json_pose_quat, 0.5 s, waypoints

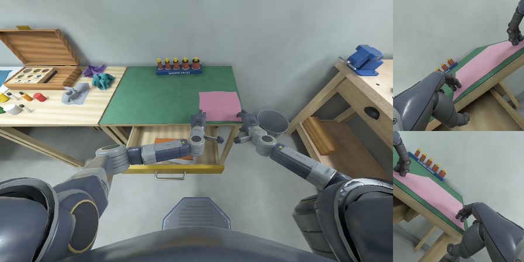R 554 -247 813, 53 4 -85, 84 8 53, 61, tips 15 9 124, 24 84 125, 6 85 125, -10 41 66, -21 39 59. L 554 -32 813, 53 -4 -85, -84 7 -53, 60, tips 14 -9 124, 24 -84 125, 6 -84 124, -10 -40 66, -21 -40 59. Base. Head 0 56. Camera 104 -1 1399, 56 0 -83, 0 -100 0
{"right": {"position": [0.554, -0.247, 0.813], "rotation": [0.189, 0.648, 0.709, 0.204], "gripper": 0.061, "thumb": [0.015, 0.009, 0.124], "index": [0.024, 0.084, 0.125], "middle": [0.006, 0.085, 0.125], "ring": [-0.010, 0.041, 0.066], "little": [-0.021, 0.039, 0.059]}, "left": {"position": [0.554, -0.032, 0.813], "rotation": [0.188, -0.650, 0.707, -0.205], "gripper": 0.060, "thumb": [0.014, -0.009, 0.124], "index": [0.024, -0.084, 0.125], "middle": [0.006, -0.084, 0.124], "ring": [-0.010, -0.040, 0.066], "little": [-0.021, -0.040, 0.059]}, "base": [0.000, 0.000, 0.000], "head": [-0.001, 0.978]}

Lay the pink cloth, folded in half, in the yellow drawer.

{"right": {"position": [0.546, -0.246, 0.808], "rotation": [0.193, 0.647, 0.707, 0.209], "gripper": 0.060, "middle": [0.006, 0.084, 0.126], "little": [-0.021, 0.040, 0.058]}, "left": {"position": [0.548, -0.031, 0.808], "rotation": [0.194, -0.649, 0.705, -0.210], "gripper": 0.059, "thumb": [0.015, -0.009, 0.124], "middle": [0.006, -0.084, 0.126]}, "head": [0.000, 0.978]}
